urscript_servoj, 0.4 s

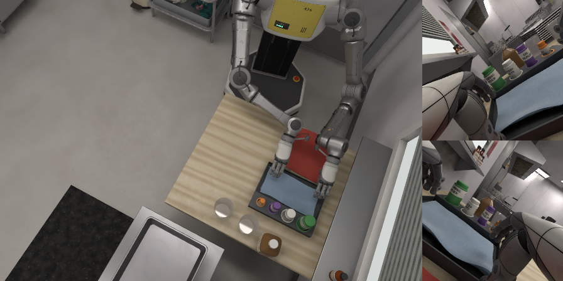R joints 56 3 -79 63 -9 -75 101, 731 118 67, 43 -4 -90, 89 -14 43, 74, tips 11 0 132, 25 91 135, 7 91 135, -11 92 131. L joints 24 29 -22 83 5 -37 32, 779 319 67, 44 0 -90, -90 8 -44, 72, tips 11 -3 134, 25 -92 136, 6 -91 135, -12 -92 131. Torso joints 567. Base. Camera 1264 -148 1578, -36 -5 -93, -25 97 4
servoj([0.9801, 0.0475, -1.3754, 1.0955, -0.1500, -1.3033, 1.7679]) # right
rq_move(72) # right
set_thumb([0.011, 0.000, 0.132]) # right
set_index([0.025, 0.091, 0.135]) # right
set_middle([0.007, 0.091, 0.135]) # right
set_ring([-0.011, 0.092, 0.131]) # right
servoj([0.4145, 0.5016, -0.3853, 1.4500, 0.0900, -0.6422, 0.5517]) # left
rq_move(78) # left
set_thumb([0.011, -0.003, 0.134]) # left
set_index([0.025, -0.092, 0.136]) # left
set_middle([0.006, -0.091, 0.135]) # left
set_ring([-0.012, -0.092, 0.131]) # left
set_torso([0.567])
set_base([0.000, 0.000, 0.0000])

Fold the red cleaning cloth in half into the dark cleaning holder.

servoj([0.9271, 0.0966, -1.2969, 1.4167, -0.0158, -1.5024, 1.6667]) # right
rq_move(94) # right
set_thumb([0.012, 0.009, 0.134]) # right
set_middle([0.007, 0.092, 0.135]) # right
servoj([0.3537, 0.6287, -0.4365, 1.7522, 0.2345, -0.9767, 0.5472]) # left
rq_move(94) # left
set_thumb([0.012, -0.009, 0.134]) # left
set_index([0.024, -0.092, 0.135]) # left
set_middle([0.007, -0.092, 0.135]) # left
set_base([0.000, 0.000, -0.0005])
